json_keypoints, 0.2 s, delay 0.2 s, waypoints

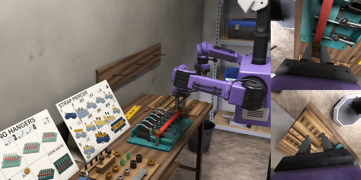R 365 -379 175, 5 -4 -100, -76 65 -6, 38. L 437 -134 83, 0 0 -100, 100 -6 0, 29. Base. Camera 90 1511 759, 34 -89 -32, -94 -35 -2
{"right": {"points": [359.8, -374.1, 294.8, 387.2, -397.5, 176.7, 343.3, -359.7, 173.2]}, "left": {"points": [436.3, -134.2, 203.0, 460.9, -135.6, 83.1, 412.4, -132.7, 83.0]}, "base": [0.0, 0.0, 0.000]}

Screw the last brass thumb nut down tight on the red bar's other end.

{"right": {"points": [360.4, -372.6, 295.0, 387.2, -396.5, 176.9, 343.5, -358.5, 173.6]}, "left": {"points": [436.5, -133.2, 201.9, 456.1, -135.0, 81.9, 417.6, -131.2, 81.8]}}
